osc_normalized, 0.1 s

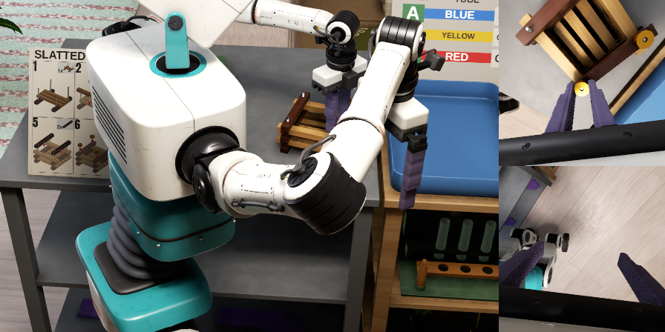R 294 -329 1186, 0 0 -100, 0 -100 0, 128. L 526 168 918, 0 0 -100, 98 18 0, 23. Base. Camera -392 -1202 2033, 36 71 -60, 89 -45 0

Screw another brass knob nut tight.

[0.000, 0.000, 0.000, 0.000, 0.000, 0.000, -1.00, 0.000, 0.000, -0.019, 0.000, 0.000, -0.250, 1.00, 0.000, 0.000, 0.000]
